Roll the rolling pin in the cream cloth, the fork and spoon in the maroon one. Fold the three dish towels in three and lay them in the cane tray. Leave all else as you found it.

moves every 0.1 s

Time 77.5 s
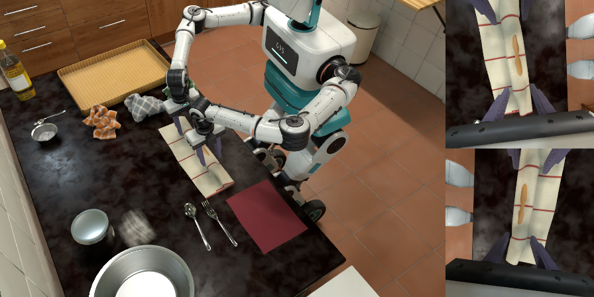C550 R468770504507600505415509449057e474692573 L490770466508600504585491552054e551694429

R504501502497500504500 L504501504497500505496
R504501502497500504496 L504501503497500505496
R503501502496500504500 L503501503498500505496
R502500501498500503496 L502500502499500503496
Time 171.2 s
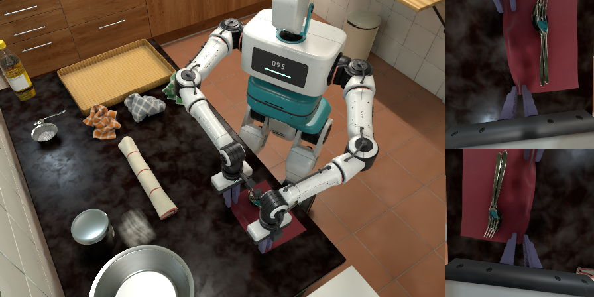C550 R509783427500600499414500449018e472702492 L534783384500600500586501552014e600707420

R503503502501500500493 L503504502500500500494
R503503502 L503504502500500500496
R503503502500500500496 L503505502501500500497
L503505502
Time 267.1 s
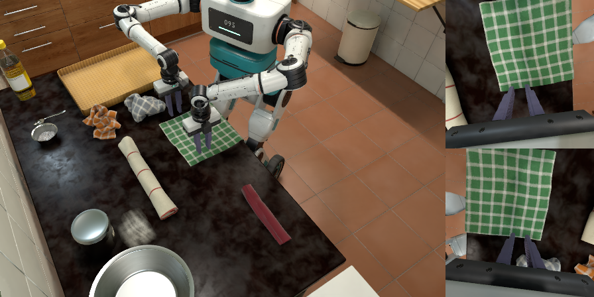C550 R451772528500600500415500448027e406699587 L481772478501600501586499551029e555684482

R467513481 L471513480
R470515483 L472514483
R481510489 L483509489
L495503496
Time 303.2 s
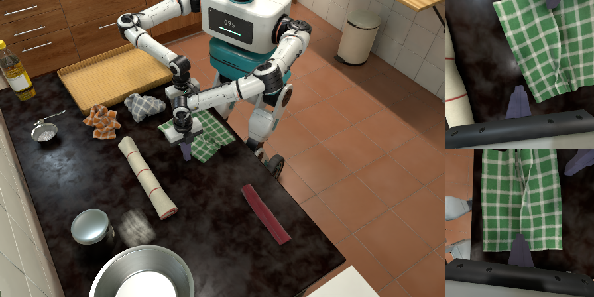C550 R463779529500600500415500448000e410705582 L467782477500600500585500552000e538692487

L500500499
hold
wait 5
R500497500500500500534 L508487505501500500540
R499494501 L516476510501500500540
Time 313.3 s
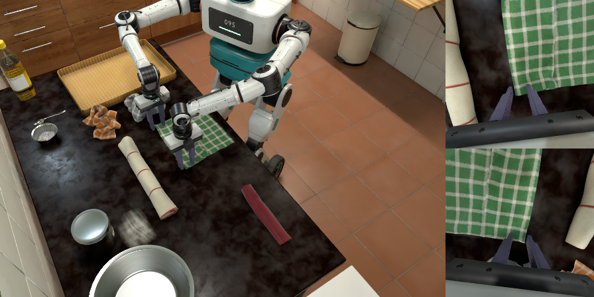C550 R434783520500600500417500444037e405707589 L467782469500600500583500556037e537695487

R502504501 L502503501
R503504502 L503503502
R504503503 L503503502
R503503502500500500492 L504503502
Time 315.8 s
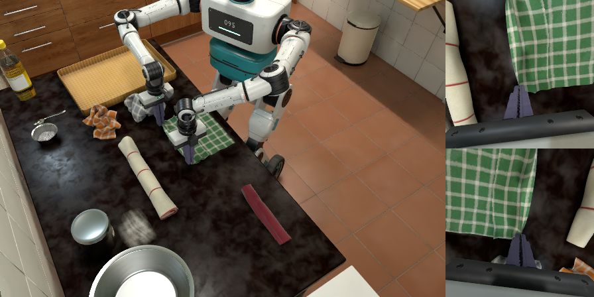C550 R437780521498600499417498444003e405705589 L469780471497600499582503556002e543692485

R500492501 L500491500499500501500
R500498500500500501500
R500500500 L500500499
hold
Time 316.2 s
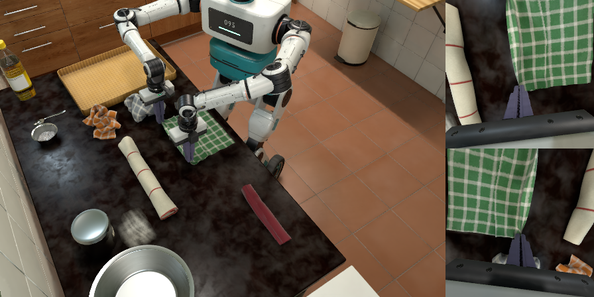C550 R437777522496600498418495443003e405703589 L469776471496600498583505556002e544690485

hold
hold
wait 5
R500485501498500503500 L503485501497500503500
R501470502495500506500 L505470503495500506500e524476496
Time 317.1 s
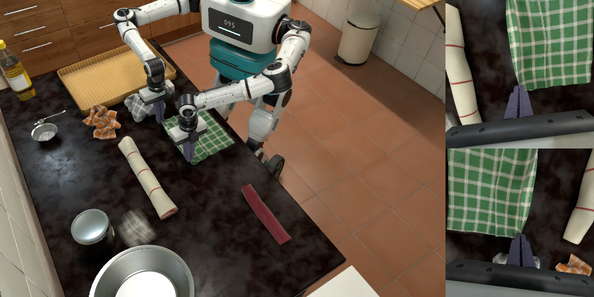C550 R437774522494600497418493444003e405702590 L470774471494600496582507556002e546688484

R503463502494500507500 L506463504494500508500e527472497
R503465503495501507500 L505464504495500507500
R503465503496501507500 L505464504495500506500
R504464504496500507500 L506464504495500506500
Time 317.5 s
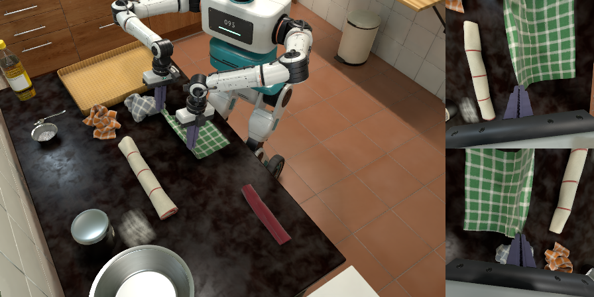C550 R438758523483598488419480445003e404694591 L472758473483598488581521555002e557678483

R506464505496500506500 L508464505496500506500
R507465506497500506500 L508464505496500506500e523483503
R507466506497500506500 L506465505496500506500e521482505
R505465506496500506500 L505465505496500505500e518484505
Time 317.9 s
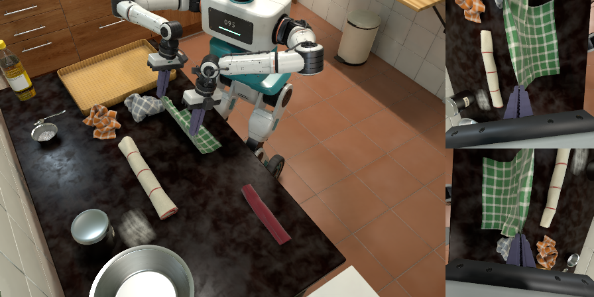C550 R441743525475595482421469447003e406685590 L475743475474595482578532553002e567670484

R501465505496499506500e505474503 L502465505496500505500e515485506
R498465504496498506500e506467508 L499464504496498506500
R493464504496498506500e504471512 L497464506495497506500
R488464504496497507500e502473517 L495464507495496506500
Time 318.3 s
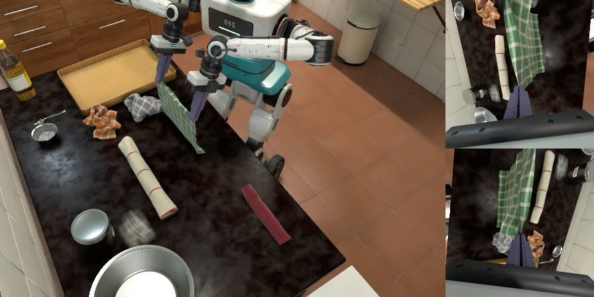C550 R441727527466591475426458447003e407673594 L475727478466591475574542553002e573664487

R485466504496496507500e501475521 L493466509495496506500
R483469503496495506500e498483522 L492469510495495506500
R480472502496494505500 L490471510496494505500
R476474500496493505500 L487474510496492504500
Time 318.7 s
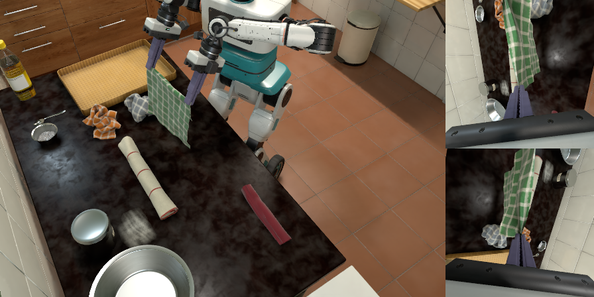C550 R433713528461586467434449445003e407666603 L472713482460585466566552555002e572657491

R471476499496492504500 L485477510496491504500
R470479498497492504500 L484479510497492504500
R480488499498495503500 L489488507498496502500
hold
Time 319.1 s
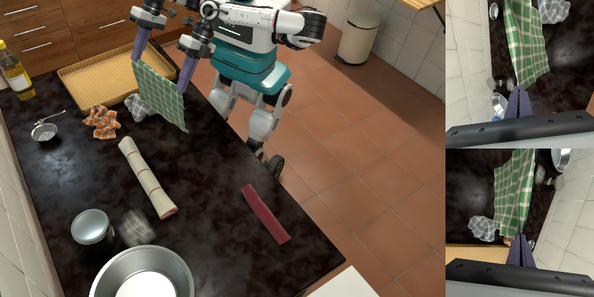C550 R422704528461582459443443441003e403667613 L465704487460582458557557559002e565651495

hold
hold
hold
hold
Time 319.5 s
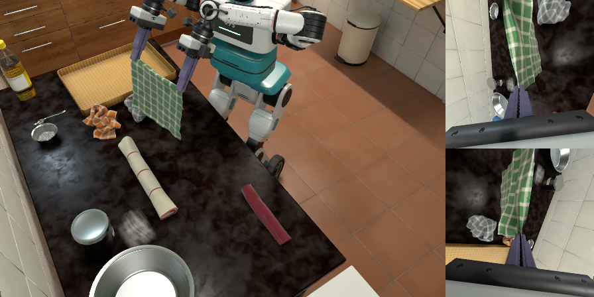C550 R422704528460582459443443441003e403667613 L465704486460582458557558558002e565651495

L501500500500499500500
hold
L500500500
hold
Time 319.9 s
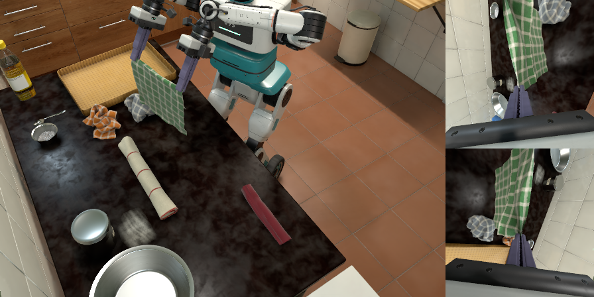C550 R422704528460582459443443441003e403667613 L466704486460582458557558559002e565651495

L500500499
hold
hold
hold
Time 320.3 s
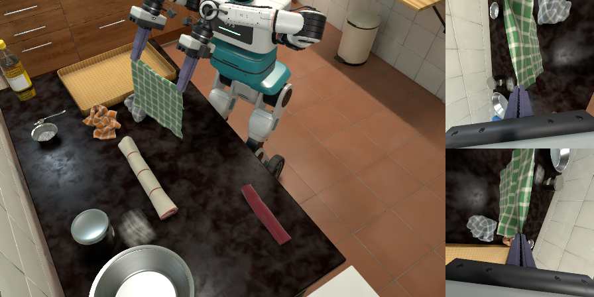C550 R422704528460582459443443441003e403667613 L465704486460582458557558559002e565651495

hold
hold
hold
hold
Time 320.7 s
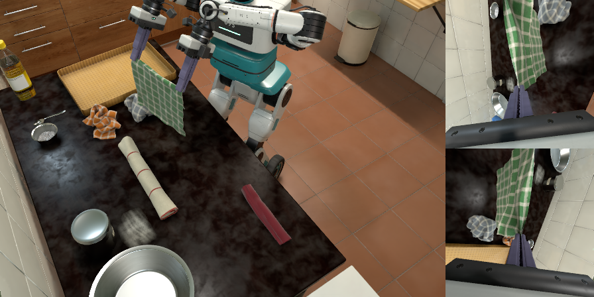C550 R422704528460582459443443441003e403667612 L465704486460582458557558559002e565651495

hold
hold
hold
hold
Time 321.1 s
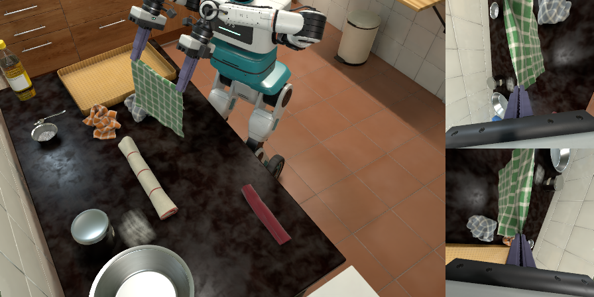C550 R422704528460582459443443441003e403667612 L465704486460582458557558559002e565651495

hold
hold
hold
hold
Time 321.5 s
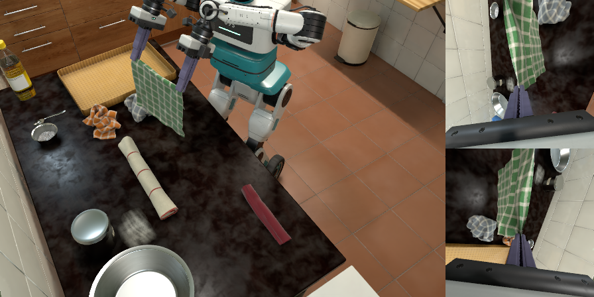C550 R422704528460582459443443441003e403667612 L465704486460582458557558559002e565651495

hold
hold
hold
hold
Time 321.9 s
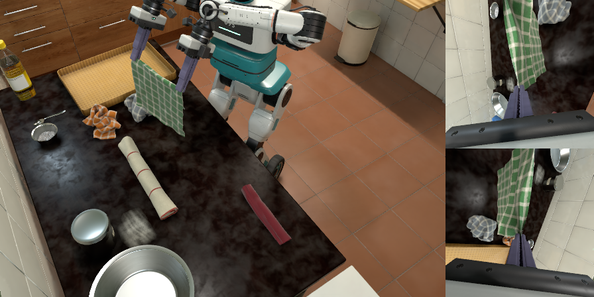C550 R422704528460582459443443441003e403667613 L465704486460582458557558559002e565651495

hold
hold
hold
R493491501500497500500 L498491505500497500500
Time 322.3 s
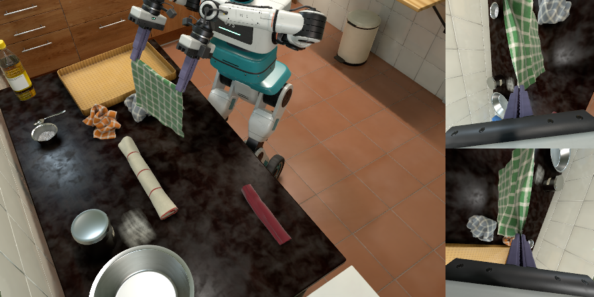C550 R422704528460582459443443441003e403667613 L465704486460582458557558559002e565651495

R487483501500494500500 L495483510500494500500
R484480502500493500500 L493479513500493500500
R485481501500494500500 L494481512500494500500e487486515
R491488501500496500500 L497489506500496500500
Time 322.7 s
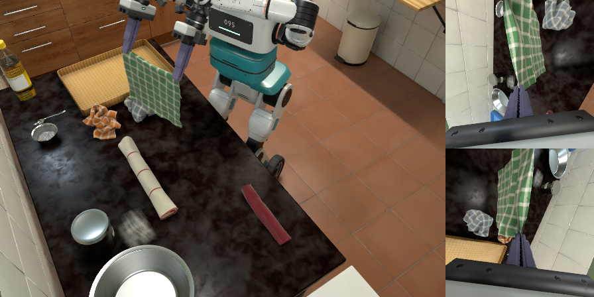C550 R416696528465582455449443435003e402668618 L463696492465582455551557564002e559646501

hold
L500500499
hold
hold
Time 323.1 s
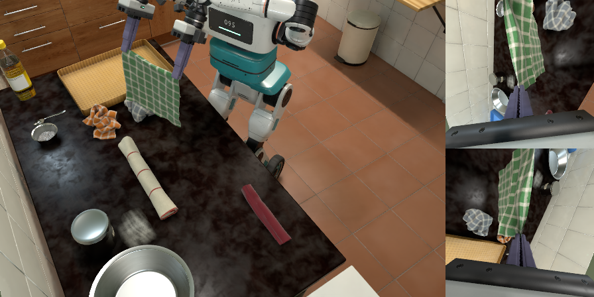C550 R416696528465582455450443435003e402668618 L463696492465582455550557565002e559645502

hold
hold
hold
B500500498
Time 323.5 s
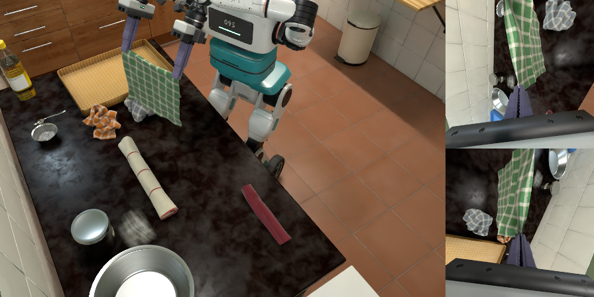C550 R415696528465582455450443435003e402668618 L463696492465582455550557565002e559645502

B500500491
B500500479
B500500467
R499500501 L499500501 B500500456
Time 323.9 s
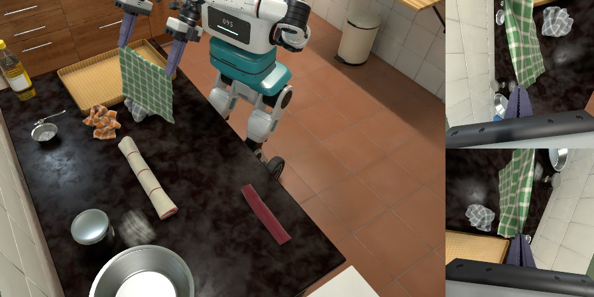C550 R410696537462582457445443439003e403668626 L455696497461582458555557561002e553645500

R499500501 B500500446
R499500501 B500500437
B500500431
R499499501 B500500427
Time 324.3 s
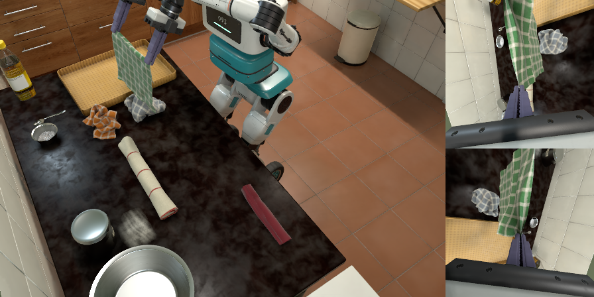C550 R400696562454582466434443451003e410668649 L435696514454582466566557549002e533645498

L500500500 B500500425
R500500501 B500500425
R500500501500501501500 B500500426
L500499500 B500500430
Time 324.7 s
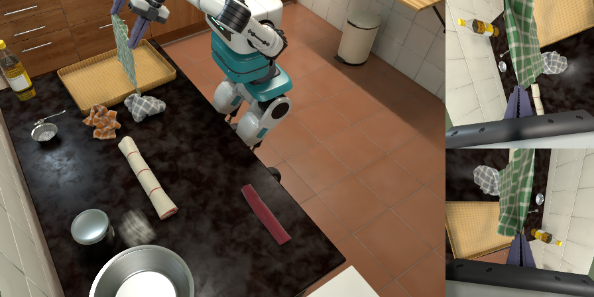C550 R395696590448582476426443466003e424668676 L420696535448582476574557535002e509645500

R500500500 B500500436
B500500444
L501500499 B500500453
R500500499 B500500464
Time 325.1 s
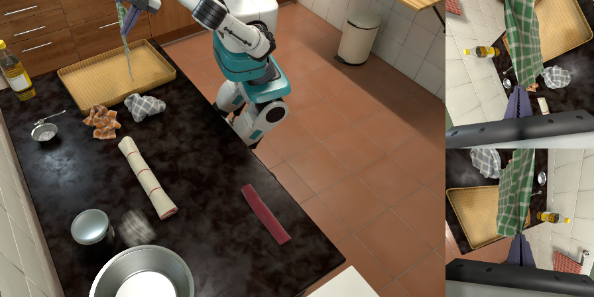C550 R395696615444582486421442480003e439668693 L409696557444582486580557520002e492645505

B500500476
B500500488
R500500499 L500500498
hold
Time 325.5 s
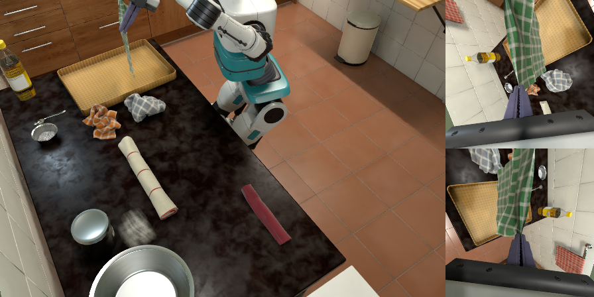C550 R395696619444582488420442483003e443668697 L408695561444582488580557517002e487645507

hold
hold
hold
R500500500
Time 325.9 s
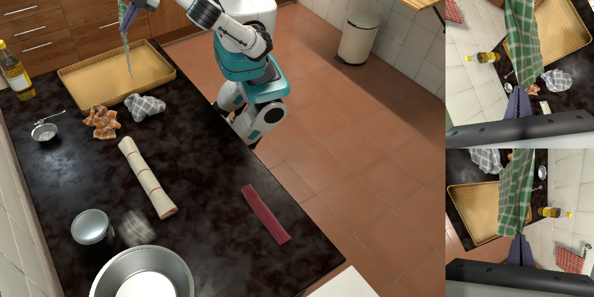C550 R395696619444582488420442483003e443668696 L408695561444582488580557517002e487645506

hold
hold
hold
hold
hold
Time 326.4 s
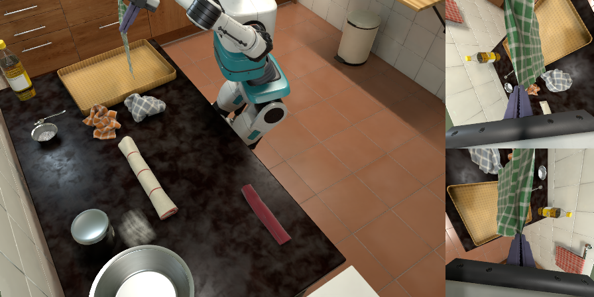C550 R395696619444582488420442483003e443668696 L408696561444582488580557517002e487645506

hold
hold
hold
hold
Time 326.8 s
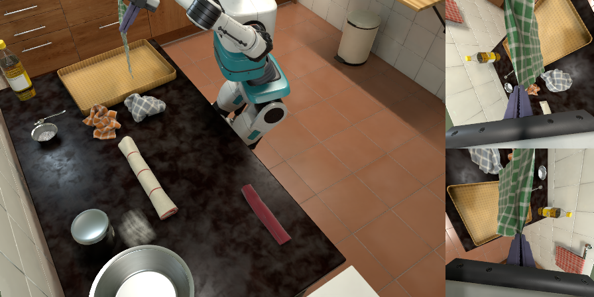C550 R395696619444582488420442483003e443668696 L408696561444582488580557517002e487645506

R479500503500496500500 L492500509500496500500
R458501506500491500500 L483501518500491500500
R451503508500490500500 L479503521499490500500
R454503506499490501500 L480503517500490500500
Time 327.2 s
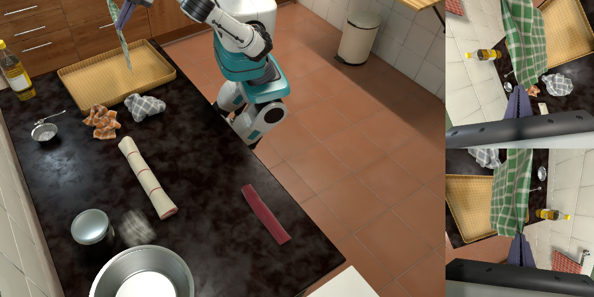C550 R381696622446582483422443475003e442672697 L402696567446582482578557525002e482645517

R459502502500490501500 L482502512500490501500
R462503501500490501500 L482504510500490501500
R466505499500489501500 L483506507500491501500
R469506497500489501500 L484506504500491501500
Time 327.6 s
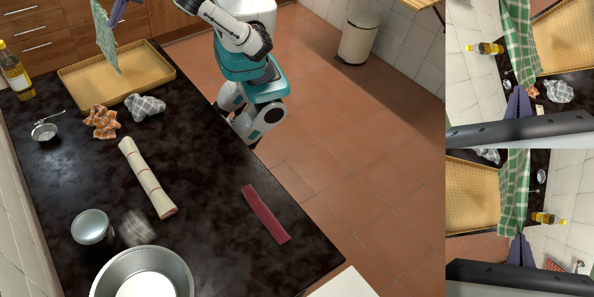C550 R366698623449582475426443465003e438676694 L395698571449582475574557536002e475647530

R473506494500490501500 L485506500500490500500
R477508492500491500500 L486509497500490500500e492507520
R480514491500494501500 L487514495500494501500
R482521490 L487521493
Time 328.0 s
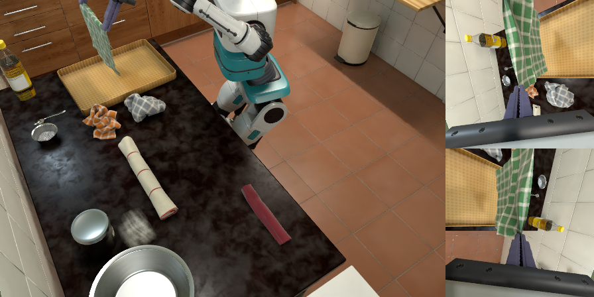C550 R354702620453582468432443454003e435678689 L388702571453582467568557546002e472651538

R484530490499499502500 L485530490499499501500
R488534490 L486534488
R493523495 L492523493500500501500
R498507498
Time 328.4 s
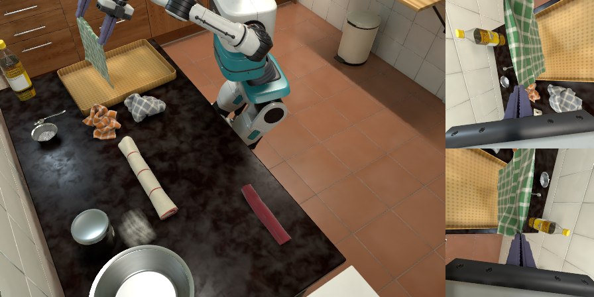C550 R348715616452581466434441454003e433684687 L382714567452581467567559546002e468657536

R501499500
hold
hold
L500500500
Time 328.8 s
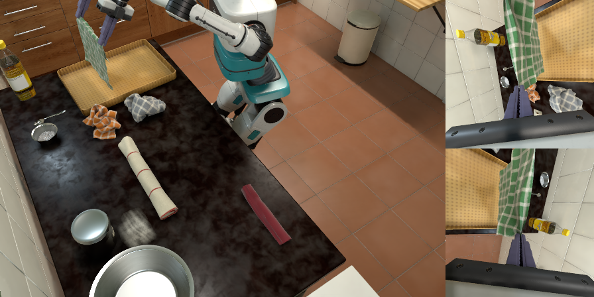C550 R348714616452581466434441454003e433684687 L382714567452581467567559546002e468656535

hold
hold
hold
hold
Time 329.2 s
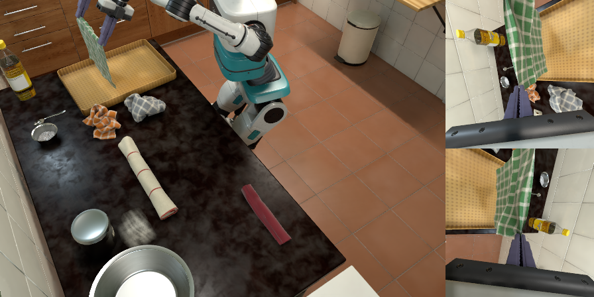C550 R348714616452581467434441454003e433684687 L382714567452581467567559546002e468657535

hold
R497508497 L496508497499500500500
R493516495499501501500 L493515495499500501500e497505501
R490519493499501502500e498505498 L490518493499500502500e496506501
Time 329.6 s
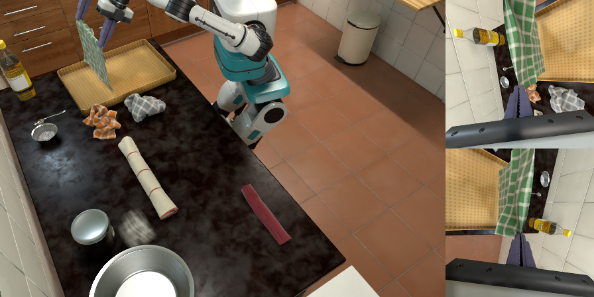C550 R347718615451581466433441454003e432685687 L381718565451580466566559546002e467658536

R490515493499500502500 L490516492499500502500
R488513492499500502500 L489514491499500502500
R487514491499500502500 L487513490
R486514491499500502500 L486514491499499501500
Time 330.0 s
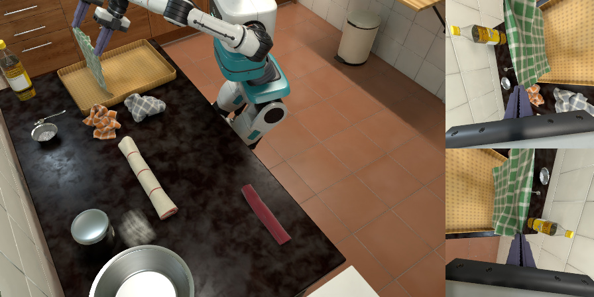C550 R342724611449579465435438455003e430688684 L376724562449579465565562545002e465662535

R486513491498500502500 L487514491498500502500
R487514491 L488514491498500502500
R488514491499500502500 L488514491499500502500
R489515492499500502500 L488515491499500502500
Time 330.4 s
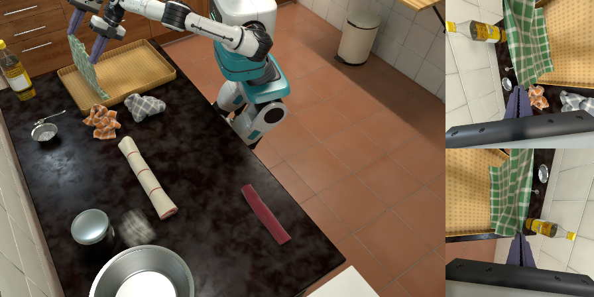C550 R336731607448577464436436457003e428691679 L370731558448577463563564544002e462667535

R488515493499500502500 L488514492499500502500
R488515492499500502500 L489515492499500502500
R488514491499500502500 L489515492e496509503
R489515492499500502500 L489515492499500501500
